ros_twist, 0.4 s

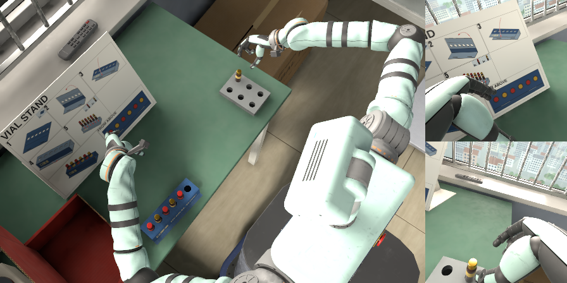R 527 -349 116, 8 50 -86, 99 -16 0, 28, tips 13 11 105, 13 67 105, 5 36 62. L 603 100 151, -5 -47 -88, -100 1 5, 81, tips 13 11 103, 18 -89 104, 3 -89 105. Base. Camera 121 333 1367, 23 -30 -93, -77 -63 1

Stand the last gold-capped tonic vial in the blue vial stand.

right_twist: {linear: {x: 0.004, y: 0.019, z: -0.029}, angular: {x: 0.00, y: 0.00, z: 0.00}}
right_gripper: {position: 0.020}
right_thumb: {thumb_x: 0.000, thumb_y: 0.015, thumb_z: 0.000}
right_index: {index_x: 0.000, index_y: -0.012, index_z: 0.000}
right_middle: {middle_x: 0.000, middle_y: 0.000, middle_z: 0.000}
left_twist: {linear: {x: 0.000, y: 0.000, z: 0.000}, angular: {x: 0.00, y: 0.00, z: 0.00}}
left_gripper: {position: 0.081}
left_thumb: {thumb_x: 0.000, thumb_y: 0.000, thumb_z: 0.000}
left_index: {index_x: 0.000, index_y: 0.000, index_z: 0.000}
left_middle: {middle_x: 0.000, middle_y: 0.000, middle_z: 0.000}
cmd_vel: {linear: {x: 0.000, y: 0.000}, angular: {z: 0.000}}
